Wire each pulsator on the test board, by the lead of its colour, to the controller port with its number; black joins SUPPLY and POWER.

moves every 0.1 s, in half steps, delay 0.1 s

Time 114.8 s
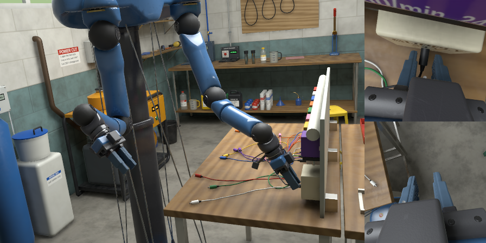C515 R448606519558573465449500414029e427594612 L591653556547586480461500408028e528581637

L490480509500498500500
L481464522500494500500
L480456555500478500500
L483456592500462500500
L492466616500454500500
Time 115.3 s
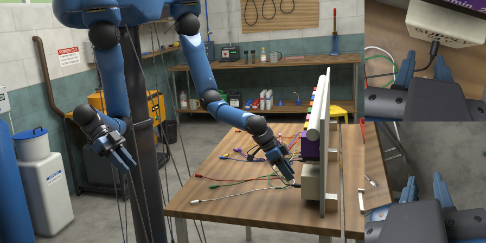C515 R448606519558573465449500414029e427594612 L587645565549586486472500404034e524585643

L500478631500450500500
L504486636500448500500
L506488635502446499500
L506490635502446499500
L505490633502448499500
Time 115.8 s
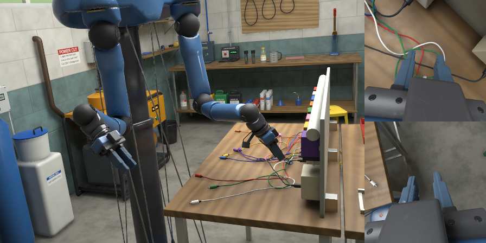C515 R448606519558573465449500414029e427594612 L587640601550586509519499402034e517592662

L503490634500448500500
L501488634500446500500
L501488634502446501500
L501488634502448501500
L501490634502448499500
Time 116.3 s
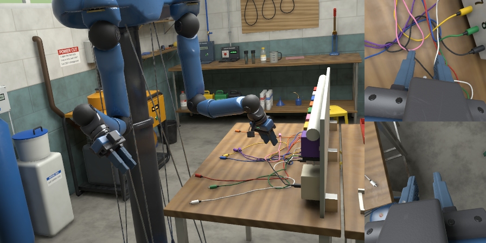C515 R448606519558573465449500414029e427594612 L587637637539587531563500423034e510594675

L501490632502448499500
L500490629502448499500
L500490622502450499500
L499490604502460499500
L500492577502472499500
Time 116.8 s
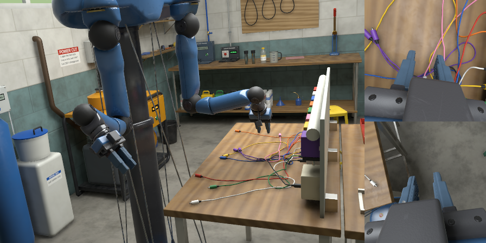C515 R448606519558573465449500414029e427594612 L587634671520587545591500459034e504594680

L501496541502484499500
hold
L501500502
L500500500500500500500
hold
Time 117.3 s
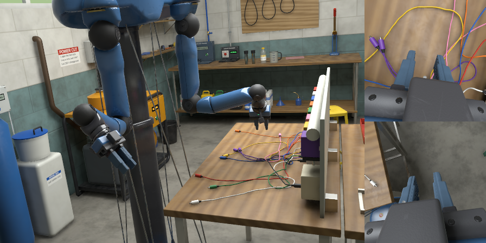C515 R448606519558573465449500414029e427594612 L587633679516586548595500469034e504594680

hold
B500493500
B499480500
B498468500
B498461500
B498460499
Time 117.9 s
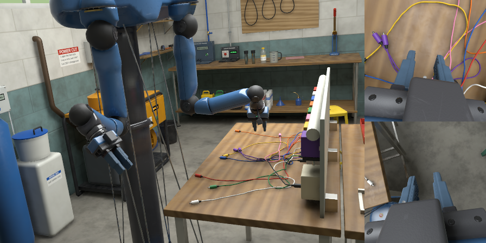C515 R444605516558573465449499414029e422594607 L582634675515587547595500469034e498594675

B498466499
B499477500
hold
hold
hold
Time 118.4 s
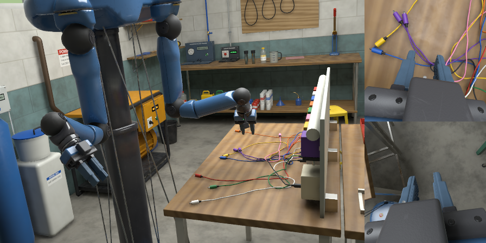C515 R428607503559573465449501414029e409594597 L567632663517586548595499468034e486594665

hold
hold
hold
hold
hold
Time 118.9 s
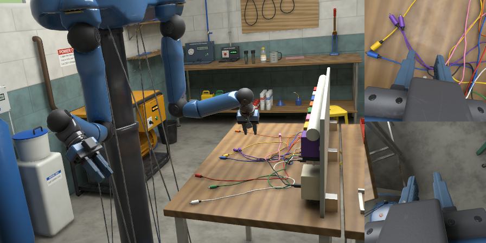C515 R431606505558573465449500414029e410594598 L570633665516586548595500469034e487594666

hold
hold
L496510518500486500500
L486516531500472500500
L480522541500458500500
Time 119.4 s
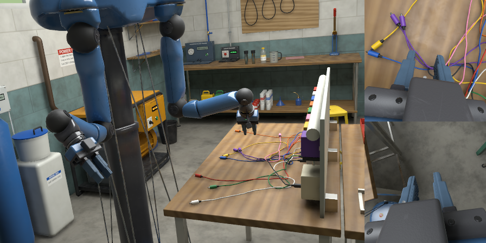C515 R431606505558573465449500414029e410594598 L569634666514586548596500473034e487594666

L478528548500448500500
L479532551500442500500
L481534551500442500500
L482536546500446500500
L481536538500454500500
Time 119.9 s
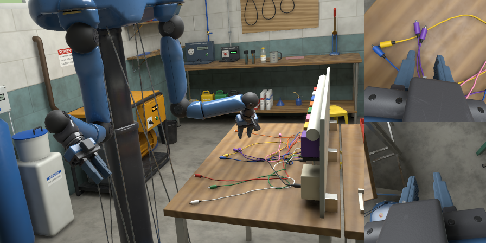C515 R431606505558573465449500414029e410594598 L563642679490587549598500521034e491594664

L485534529500468500500
L487530520500484500500
L492518510
hold
hold
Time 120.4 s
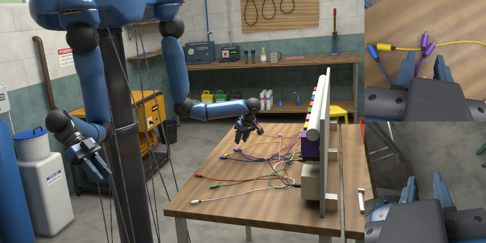C515 R431606505558573465449500414029e410594598 L560651686477587545589500545034e493594665

L496502509493500496480
L489504522483500492500
L480508534476502488500
L475510544469502486500
L472514549466502482500
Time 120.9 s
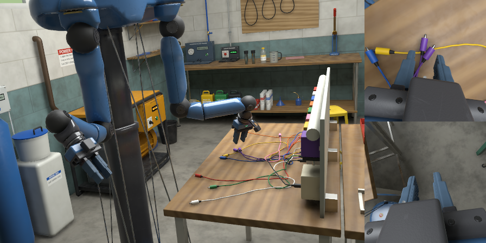C515 R431606505558573465449500414029e410594598 L558652690483592535590500544029e488594665

L476516548468502482500
L481518536474502488500
L486522525481502493500
L493526512
L499526504
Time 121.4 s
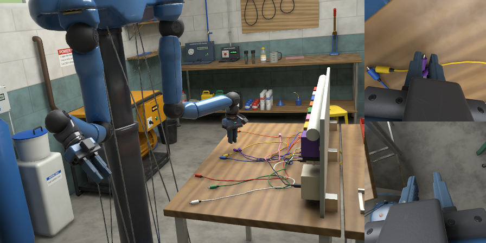C515 R431606505558573465449500414029e410594598 L551657701496600508590500543014e482594661

L500528500500500500500
L500530500
L498524501
L498514501500500500486
L500506500
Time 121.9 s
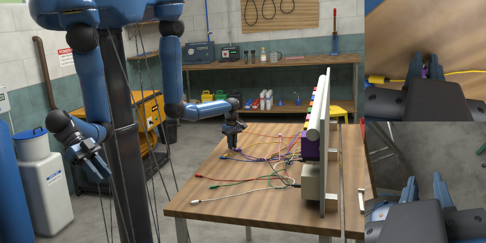C515 R431606505558573465449500414029e410594598 L551664701496600507590500543014e483594661

hold
hold
hold
hold
L498498501
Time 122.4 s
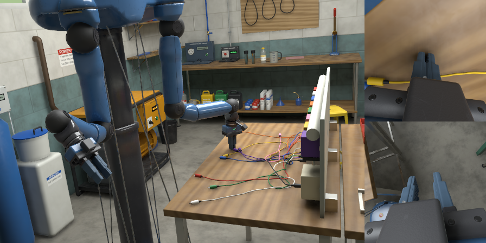C515 R431606505558573465449500414029e410594598 L551665701496600507590500543004e483594661

L492492508
L484486519
L476490527
L473498532
L475506532
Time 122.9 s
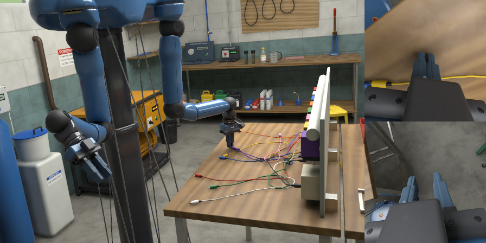C515 R431606505558573465449500414029e410594598 L548663705496600507590500543004e482594660

L478512527502500499510
L488510516
hold
hold
hold
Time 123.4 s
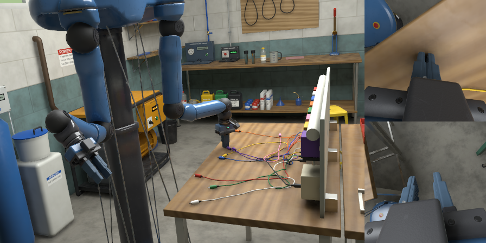C515 R431606505558573465449500414029e410594598 L544665710497600508590500543004e482594659

hold
L501496498502500501520
L507478486512500507500
L511462472526500512500
L518468460538500519500
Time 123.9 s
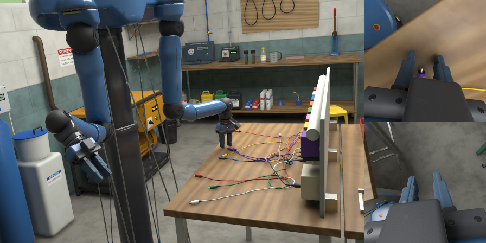C515 R431606505558573465449500414029e410594598 L544663709494599512590500543034e481593659

L522482451546498523500
L523488454543500521500
L514494474526500512500
L506498492
hold
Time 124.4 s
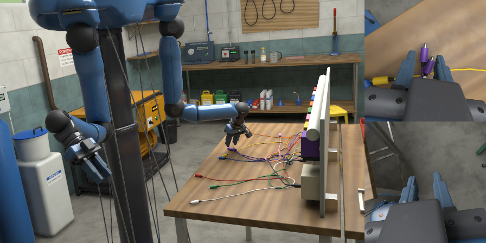C515 R431606505558573465449500414029e410594598 L549658699478587545590500543034e483594664

hold
hold
hold
B500499500
L501500504 B501498500
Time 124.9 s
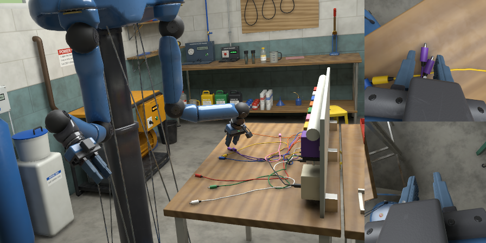C515 R431606505558573465449500414029e410594598 L549657699478587545590500543034e484594664

L502500508 B502496500
L505500509 B502495500
L505498509 B502494500
L504498514 B503493500
L505500517 B504492500
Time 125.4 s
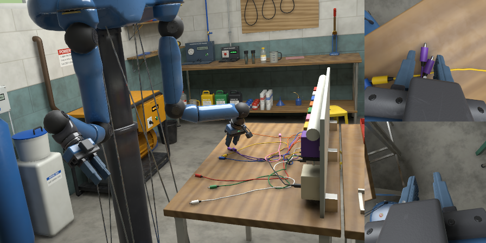C515 R430606503558573465449500414029e409594596 L549658699478587545590500543034e484594662

L507500517 B505491500
L509500516 B505491500
L509498516 B504491500
L509498516 B504492500
L507500517 B504492500
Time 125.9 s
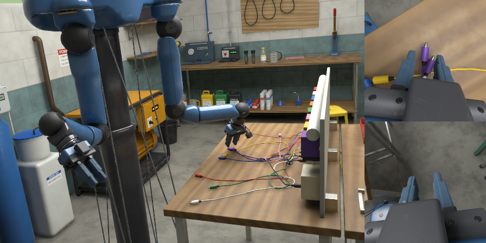C515 R428606498558573465449500414029e407594591 L549658698478587545590500543034e484594657

L505500517 B503493500
L506500515 B503493500
L505500511 B503495500
L504500507 B502496500
B501498500
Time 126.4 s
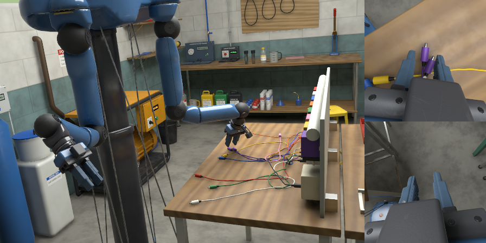C515 R426606494558573465449500414029e405594587 L549658698478587545590500543034e485594654

L501500504
hold
hold
hold
hold
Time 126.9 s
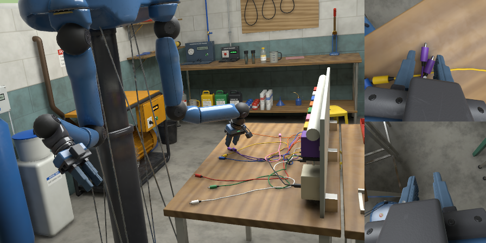C515 R426606494558573465449500414029e405594586 L549658699478587545590500543034e485594653

hold
hold
hold
hold
hold
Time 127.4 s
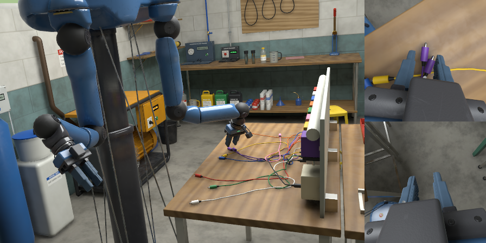C515 R426606493558573465449500414029e405594586 L549658698478587545590500543034e485594653

hold
hold
hold
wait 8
L497502505490498494490
L493504512478498489500
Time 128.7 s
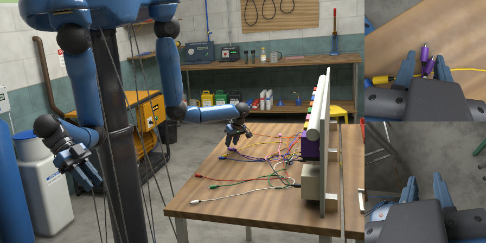C515 R426606493558573465449500414029e405594586 L549658698478587545590500543034e485594653

L488504518467496484500
L487506520459496480500
L489506522461496479500
L492504517469496484500
L496504509483498492500
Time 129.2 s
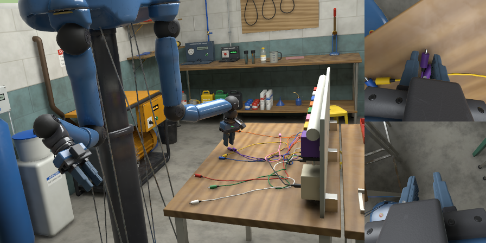C515 R426606494558573465449500414029e405594586 L546659703492598516589500546024e483594652

L499508502495500497500
L500518500
L500526500
L500524500
L500514500500500500476
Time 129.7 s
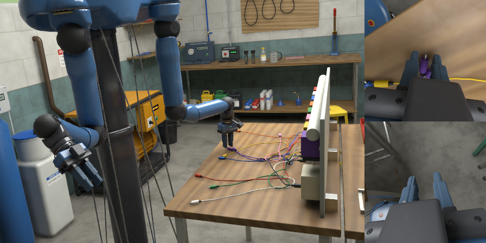C515 R426606493558573465449500414029e405594586 L546663704496600508588500547024e484594653

L500506500
hold
hold
hold
hold
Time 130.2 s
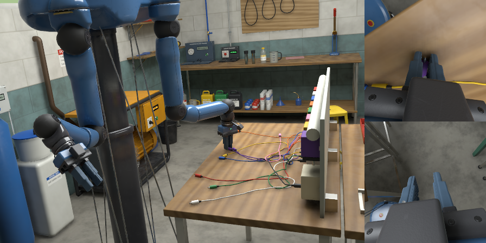C515 R426606493558573465449500414029e405594586 L546665704496600508588500547014e484594653

L498498501500498500500
L491492498500492500500
L482486495500486500500
L471490491500480500500
L464498489500474500500
L466506490500474500500
